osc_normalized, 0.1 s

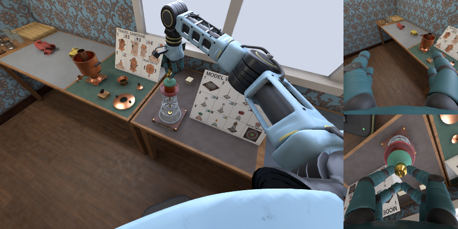R 614 -187 332, 2 1 -100, 96 27 2, 17, tips 19 -16 131, 19 17 131, -19 7 128, -19 -6 128. L 470 501 509, 91 16 -38, 17 -98 0, 112, tips 19 66 131, 19 -66 131, -19 -66 131, -19 66 131. Base. Head -18 54. Camera 123 -21 722, 56 -18 -81, -31 -95 0

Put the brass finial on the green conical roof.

[-0.003, 0.003, -0.015, 0.000, 0.000, 0.000, 0.97, 0.000, 0.000, 0.000, 0.000, 0.000, 0.000, 0.000, 0.000, 0.000, 0.000, 0.000, 0.000, 0.000, 0.000, 0.000, 0.000, 0.000, 0.000, -1.00, 0.000, 0.000, 0.000, 0.000, 0.000, 0.000, 0.000, 0.000, 0.000, 0.000, 0.000, 0.000, 0.000, 0.000, 0.000, 0.000, 0.000]
